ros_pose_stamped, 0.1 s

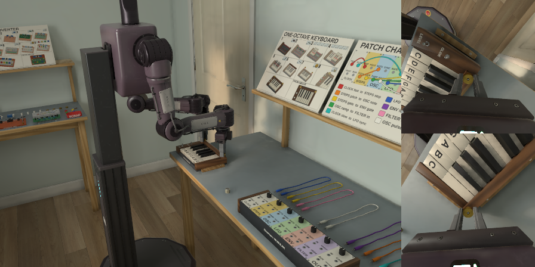R 410 -107 62, 0 0 -100, 67 74 0, 23. L 412 105 62, 0 0 -100, 88 48 0, 23. Base. Camera -369 -1520 804, 40 84 -37, 90 -44 -4
right_pose: {position: {x: 0.4098, y: -0.1069, z: 0.0617}, orientation: {x: -0.362, y: -0.932, z: -0.002, w: 0.000}}
right_gripper: {position: 0.0234}
left_pose: {position: {x: 0.4124, y: 0.1045, z: 0.0619}, orientation: {x: 0.512, y: 0.859, z: -0.001, w: 0.001}}
left_gripper: {position: 0.0231}
base: {forward: 0.0000, left: 0.0000, turn_left: 0.000}

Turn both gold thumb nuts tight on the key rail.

right_pose: {position: {x: 0.4100, y: -0.1064, z: 0.0619}, orientation: {x: -0.561, y: -0.828, z: -0.002, w: 0.000}}
right_gripper: {position: 0.0000}
left_pose: {position: {x: 0.4133, y: 0.1056, z: 0.0622}, orientation: {x: 0.694, y: 0.720, z: 0.001, w: -0.001}}
left_gripper: {position: 0.0000}
base: {forward: 0.0000, left: -0.0002, turn_left: 0.000}
